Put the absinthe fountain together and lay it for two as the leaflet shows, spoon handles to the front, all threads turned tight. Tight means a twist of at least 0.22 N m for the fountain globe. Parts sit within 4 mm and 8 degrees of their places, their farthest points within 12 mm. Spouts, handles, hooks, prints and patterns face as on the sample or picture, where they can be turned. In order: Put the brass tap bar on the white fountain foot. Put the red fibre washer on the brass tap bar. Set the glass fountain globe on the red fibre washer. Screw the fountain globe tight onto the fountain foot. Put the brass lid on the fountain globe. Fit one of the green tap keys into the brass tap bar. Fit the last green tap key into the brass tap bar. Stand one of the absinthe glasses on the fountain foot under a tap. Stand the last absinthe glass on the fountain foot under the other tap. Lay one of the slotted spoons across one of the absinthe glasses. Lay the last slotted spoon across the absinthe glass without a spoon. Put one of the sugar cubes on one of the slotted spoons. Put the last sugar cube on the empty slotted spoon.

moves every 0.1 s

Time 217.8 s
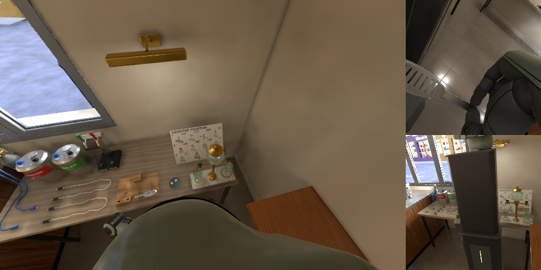C550 R414740243500600498529498404000t522543629i525567631m508553580r487550570e480667248 E482550

B480501469
R500500500 B486501479
B492501489
R499501500
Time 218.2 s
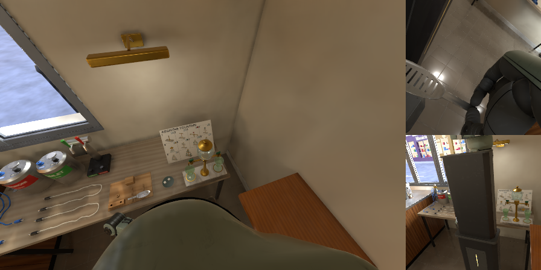C549 R414740242500600498529498404000t522543629i525567631m508553580r487550570e480667248 E482550

hold
hold
hold
hold
